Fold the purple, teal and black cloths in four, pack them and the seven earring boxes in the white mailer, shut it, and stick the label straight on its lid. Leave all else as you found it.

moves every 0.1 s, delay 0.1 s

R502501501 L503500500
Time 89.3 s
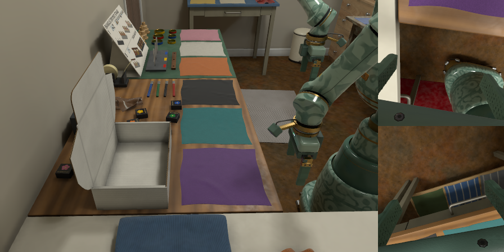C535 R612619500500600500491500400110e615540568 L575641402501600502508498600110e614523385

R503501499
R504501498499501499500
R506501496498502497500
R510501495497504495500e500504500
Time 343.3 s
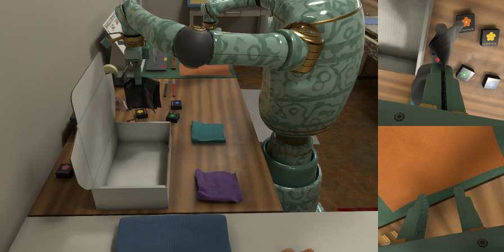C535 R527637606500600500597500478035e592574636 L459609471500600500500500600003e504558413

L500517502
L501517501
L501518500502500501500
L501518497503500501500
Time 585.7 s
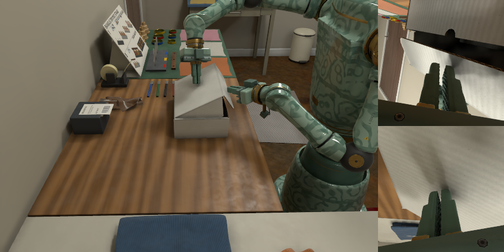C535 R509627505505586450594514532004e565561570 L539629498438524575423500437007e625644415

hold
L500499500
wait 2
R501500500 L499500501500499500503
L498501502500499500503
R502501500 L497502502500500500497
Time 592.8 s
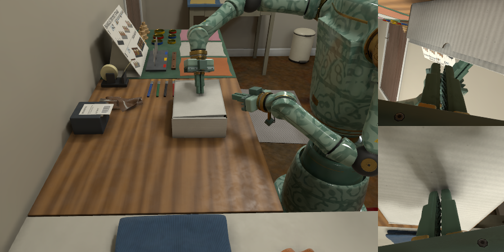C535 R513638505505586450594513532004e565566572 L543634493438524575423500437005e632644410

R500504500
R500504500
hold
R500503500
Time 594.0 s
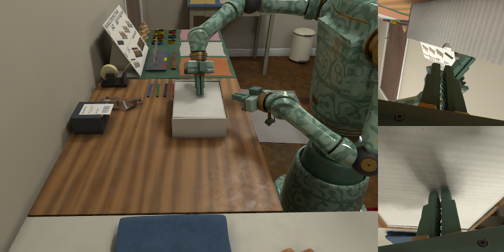C535 R513640505505586450594513532004e565567572 L543634493438524575423500437005e632644410

R500493500
R500490502
R500488504
R500485506
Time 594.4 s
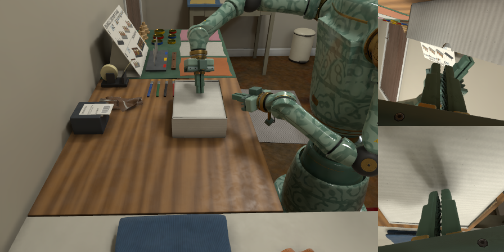C535 R513637505505586450594513532004e565565573 L543634493438524575423500437005e632644410

R501485508
R501491505
hold
hold
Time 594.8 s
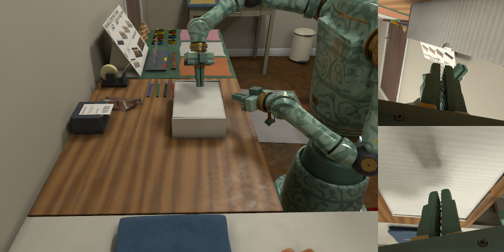C535 R513632508505586450594513532004e566562575 L543634493438524575423500437005e632644410

hold
R502498506502501500504
R504496513504503500506
R506493520507505500500
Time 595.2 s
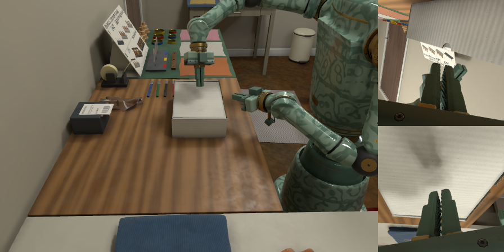C535 R513632508504587451594513531005e566561576 L543634493438524575423500437005e632644410

R507492525509506499506
R508492529510506499500
R509492530510506499505
R508492531511507499500e509484513
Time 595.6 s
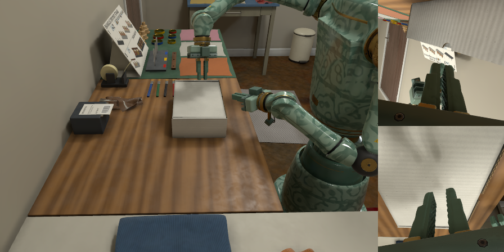C535 R516629519501592462596509525016e569553581 L543634493438524575423500437005e632644410

R509494530511507499506e508490514
R509495530510507499500e508493515
R509496531510506499506e508493514
R510497531510506498500e508494513
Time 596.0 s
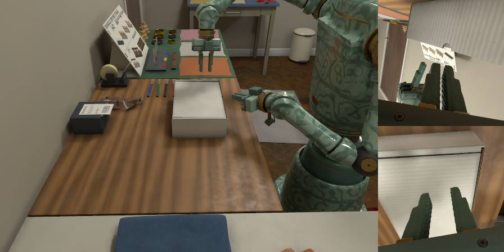C535 R519626532499597477599505515027e573547587 L543634493438524575423500437005e632644410

R510497531510506498505e508497514
R509498530510506499500e507500514
R509499528510506499503e506502513
R507499522508505499500e505502510
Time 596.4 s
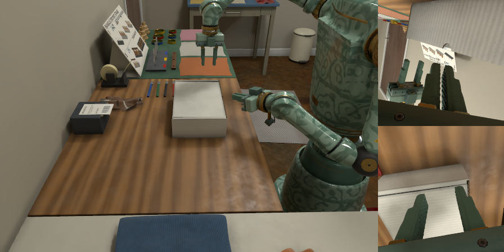C535 R523625546499600491600501506038e577546594 L543634493438524575423500437005e632644410

R506499515505503500500
R503500507
R501500502
R501500500501500499500
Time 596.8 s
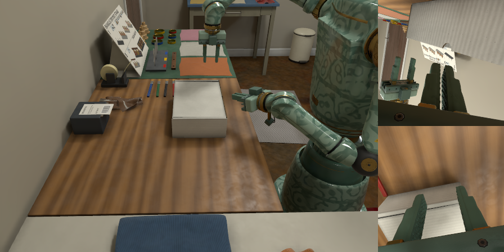C535 R526625553499600499600501501041e579546597 L543634493438524575423500437005e632643410

hold
R500499499500500500500
R500499500
L501498502500501501500
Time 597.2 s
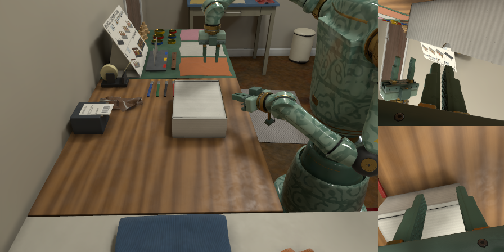C535 R526625553500600500600500501041e578546597 L543634493438524575423500437005e632643410

L502493508500504504500
L504487516500507508500
L506482523500511512500
L509478528500514516500
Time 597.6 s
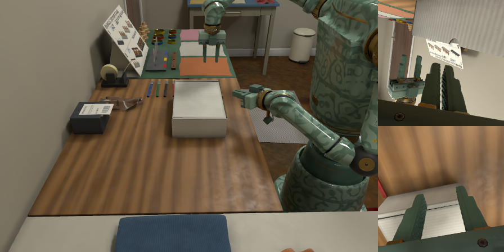C535 R526625553500600500600500501041e579546597 L544631497441520578419494441005e629643410

L511476530500516520500
L513475529501516522500
L512476526501515523500
L509479522500513524500
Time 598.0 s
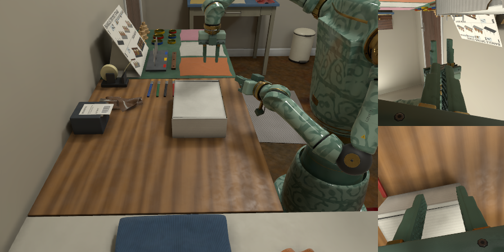C535 R526625553500600500600500501041e579546597 L548621510457506590413471460005e617638407

L503484515499509524500e461472486
L495489508498504524500e461466484
L486496499495499522500e465463484
L476501491492494521500e469461484
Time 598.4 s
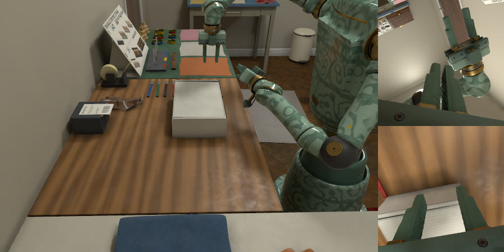C535 R526625553500600500600500501041e579546597 L550614517469494595425440472005e600627401

L466505483490489521500e473461485
L457509473487485520500
L451512464484482518500
L450510458482481517500
